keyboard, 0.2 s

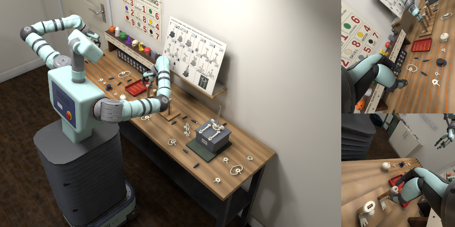R -131 1283 1632, -4 100 -8, -92 0 38, 16, tips 12 19 105, 13 59 105, 5 37 62. L -472 1159 1872, 0 100 -1, -99 0 -13, 14, tips 13 -21 105, 13 -58 106, 6 -37 62. Base. Camera 1409, 1 68 73, 100 -1 0

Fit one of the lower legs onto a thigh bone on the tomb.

R> x8 thumb 0 4 0 index 0 -4 0 L> x1
